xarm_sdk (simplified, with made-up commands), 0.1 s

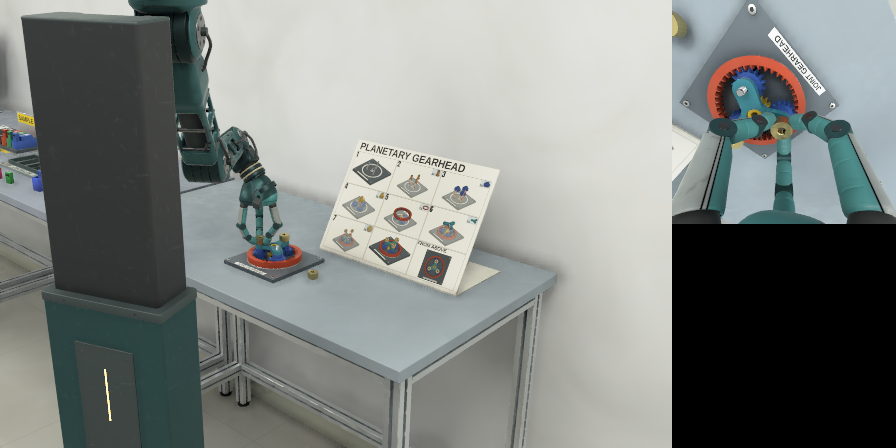R 513 64 64, 0 1 -100, 8 100 1, 19, tips 0 -20 152, 13 8 151, -16 9 152. Base. Camera -1076 -760 745, 88 34 -34, 37 -93 1
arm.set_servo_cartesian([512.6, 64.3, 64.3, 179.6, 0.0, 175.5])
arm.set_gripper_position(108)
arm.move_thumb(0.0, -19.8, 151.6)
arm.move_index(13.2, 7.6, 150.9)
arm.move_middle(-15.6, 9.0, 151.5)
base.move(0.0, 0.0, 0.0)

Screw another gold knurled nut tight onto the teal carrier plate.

arm.set_servo_cartesian([514.0, 62.2, 65.2, 180.2, 0.1, 154.2])
arm.set_gripper_position(23)
arm.move_thumb(0.0, 4.6, 137.9)
arm.move_index(-14.3, -8.5, 130.4)
arm.move_middle(13.4, -8.0, 129.5)
base.move(0.1, 0.0, 0.0)
